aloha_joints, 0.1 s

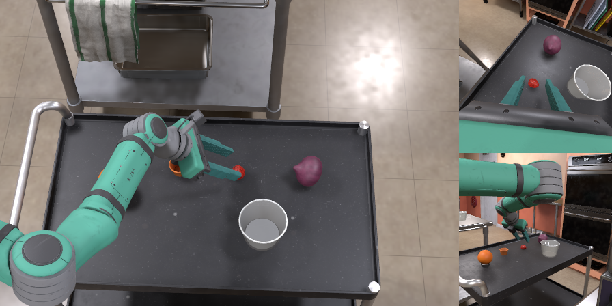R joints 100 92 -107 105 45 -56 -103, 501 -588 921, 40 -53 -75, -80 -60 0, 55. Camera -326 -907 2449, 48 19 -86, 36 -93 0
[1.745, 1.601, -1.872, 1.829, 0.780, -0.981, -1.796, 0.43]

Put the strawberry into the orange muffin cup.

[1.739, 1.588, -1.879, 1.812, 0.769, -0.973, -1.797, 0.41]
